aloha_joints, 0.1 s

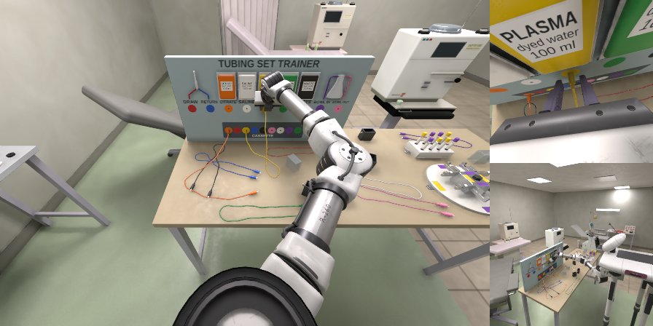R joints 43 94 -83 68 -109 61 31, 1014 -96 221, 67 -1 -74, -2 -100 0, 32. Torso joints 680. Base. Head 0 45. Camera 252 0 624, 71 0 -71, 0 -100 0
[0.743, 1.637, -1.449, 1.187, -1.909, 1.059, 0.541, 0.29, 0.680, 0.000, 0.000, 0.000, 0.001, 0.786]

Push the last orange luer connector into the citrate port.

[0.842, 1.685, -1.413, 1.344, -1.824, 1.151, 0.470, 0.29, 0.680, 0.000, 0.000, 0.000, 0.003, 0.786]
